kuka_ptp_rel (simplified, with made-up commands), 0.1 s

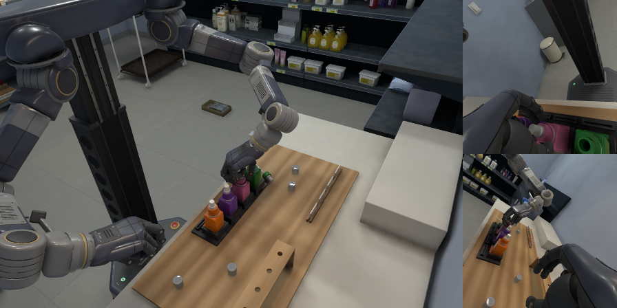R joints 75 62 -65 72 111 -91 -76, 465 -346 230, 12 32 -94, 32 88 34, 36, tips 15 22 124, 24 72 125, 6 72 125, -10 40 66, -22 40 59. L joints 19 69 -87 62 106 -89 -99, 445 41 115, 0 2 -100, 77 63 1, 34, tips 15 -23 125, 24 -71 125, 6 -71 125, -10 -40 65, -22 -40 57. Torso joints 683. Base. Camera 859 -578 803, -45 63 -63, 84 55 -5

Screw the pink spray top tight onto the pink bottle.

R: PTP_REL {A1 -0.01, A2 0.03, A3 0.02, A4 0.02, A5 0.02, A6 0.00, A7 0.05}
R: GRIP(35.4)
L: PTP_REL {A1 4.81, A2 -1.56, A3 -0.46, A4 5.85, A5 -3.01, A6 6.14, A7 10.22}
L: GRIP(33.1)
